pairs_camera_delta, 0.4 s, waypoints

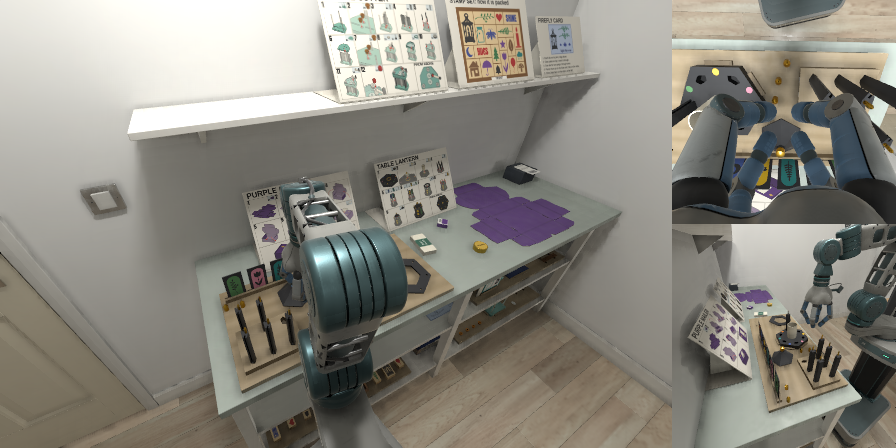R -70 163 705, 0 81 59, -96 -16 23, 31, tips 0 -25 158, 25 0 157, 0 25 157, -25 0 157. Base. Camera 752, 0 -81 -58

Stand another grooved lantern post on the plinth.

position x=-47 y=+51 z=-9 rotation rx=-0.4 ry=-1.9 rz=-0.9 grip=+1 thumb thumb_x=+0 thumb_y=+0 thumb_z=+0 index index_x=+0 index_y=+0 index_z=+0 middle middle_x=+0 middle_y=+0 middle_z=+0 ring ring_x=+0 ring_y=+0 ring_z=+0 | base forward=+0 left=+0 turn_left=+0.0
